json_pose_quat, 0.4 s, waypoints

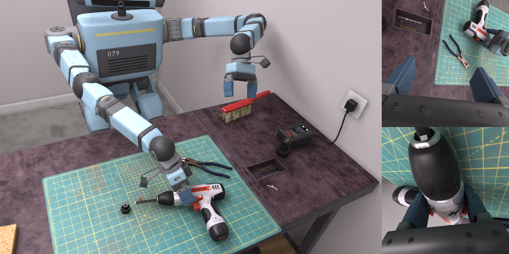R 925 -64 937, 46 29 -84, -89 21 -41, 60. L 746 217 1142, 59 -22 -77, -2 -96 27, 94. Camera 1441 -378 1712, -66 39 -64, 44 89 9
{"right": {"position": [0.925, -0.064, 0.937], "rotation": [0.281, -0.627, 0.726, -0.041], "gripper": 0.060}, "left": {"position": [0.746, 0.217, 1.142], "rotation": [0.130, 0.941, 0.033, 0.311], "gripper": 0.094}}

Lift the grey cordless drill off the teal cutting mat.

{"right": {"position": [0.921, -0.065, 0.940], "gripper": 0.050}}
